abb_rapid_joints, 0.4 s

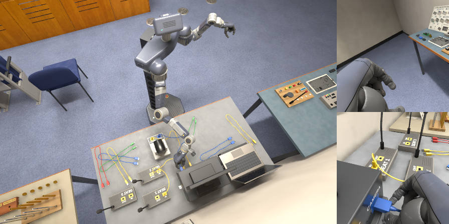R joints 55 52 -50 49 -13 -77 128, 507 -672 123, 42 -39 -82, -64 -76 3, 5, tips 13 34 123, 15 64 125, 7 44 66, -10 40 59, -21 40 53. L joints 83 62 -35 121 42 -100 46, 410 469 430, 47 3 -88, -61 -72 -34, 19, tips 15 -23 124, 15 -71 126, 6 -44 74, -10 -40 66, -21 -39 60. Torso joints 664. Base. Camera 504 -872 1477, -20 38 -90, 89 46 0
T_ROB_R: MoveAbsJ [55.4,51.9,-49.7,49.2,-12.6,-76.8,128.0], vmax, fine, tool0;
T_ROB_R: g_MoveTo 4.7;
T_ROB_R: Set_thumb [13.1,34.3,123.5];
T_ROB_R: Set_index [15.0,63.8,125.0];
T_ROB_R: Set_middle [6.6,44.0,66.3];
T_ROB_R: Set_ring [-9.7,40.2,58.8];
T_ROB_R: Set_little [-21.3,40.1,52.9];
T_ROB_L: MoveAbsJ [82.9,62.5,-35.2,121.0,42.4,-99.6,46.4], vmax, fine, tool0;
T_ROB_L: g_MoveTo 19.3;
T_ROB_L: Set_thumb [14.5,-23.2,124.1];
T_ROB_L: Set_index [15.3,-71.0,125.6];
T_ROB_L: Set_middle [6.2,-43.8,74.1];
T_ROB_L: Set_ring [-10.2,-40.5,65.6];
T_ROB_L: Set_little [-21.1,-38.9,59.5];
Set_torso [663.9];
Set_base [0.0,0.0,0.0];

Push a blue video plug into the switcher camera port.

T_ROB_R: MoveAbsJ [54.1,53.0,-49.4,47.4,-12.4,-75.6,128.4], vmax, fine, tool0;
T_ROB_R: g_MoveTo 0.0;
T_ROB_R: Set_thumb [18.6,58.7,113.6];
T_ROB_R: Set_index [20.2,37.2,114.1];
T_ROB_R: Set_middle [6.6,45.0,62.9];
T_ROB_R: Set_ring [-9.7,41.9,56.6];
T_ROB_R: Set_little [-21.3,41.0,51.6];
T_ROB_L: MoveAbsJ [82.6,62.5,-35.4,120.9,42.1,-99.6,46.6], vmax, fine, tool0;
T_ROB_L: g_MoveTo 19.1;
T_ROB_L: Set_thumb [15.4,-23.7,124.1];
T_ROB_L: Set_index [14.8,-70.3,125.6];
T_ROB_L: Set_middle [6.1,-44.0,74.2];
T_ROB_L: Set_ring [-10.2,-41.2,65.7];
T_ROB_L: Set_little [-21.4,-39.1,58.7];
Set_base [0.1,0.0,0.0];
